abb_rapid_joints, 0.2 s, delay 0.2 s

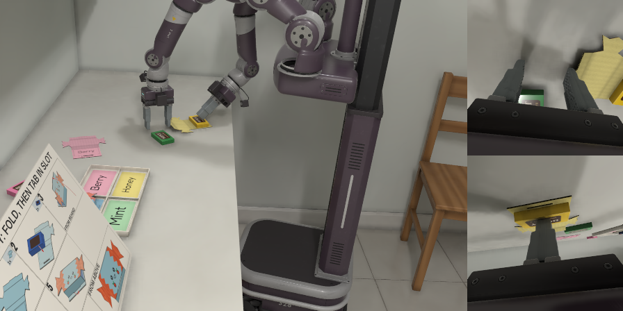R joints -41 40 51 97 0 -55 1, 377 85 34, 55 47 -68, -64 77 1, 0. L joints -1 52 27 75 -1 26 131, 498 185 21, 0 0 -100, -77 -64 0, 59. Torso joints 714. Base. Camera -60 1625 712, 18 -87 -46, -97 -23 7
T_ROB_R: MoveAbsJ [-41.0,40.5,50.8,97.2,0.4,-55.4,0.9], vmax, fine, tool0;
T_ROB_R: g_MoveTo 0.0;
T_ROB_L: MoveAbsJ [-0.8,51.7,27.1,74.9,-0.6,26.4,131.1], vmax, fine, tool0;
T_ROB_L: g_MoveTo 59.0;
Set_torso [713.9];
Set_base [0.0,0.0,0.0];

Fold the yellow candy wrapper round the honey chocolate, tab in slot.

T_ROB_R: MoveAbsJ [-40.9,41.3,50.7,96.7,0.3,-54.4,0.9], vmax, fine, tool0;
T_ROB_R: g_MoveTo 0.5;
T_ROB_L: MoveAbsJ [-1.7,48.6,27.9,77.8,-0.4,26.0,131.9], vmax, fine, tool0;
T_ROB_L: g_MoveTo 59.4;
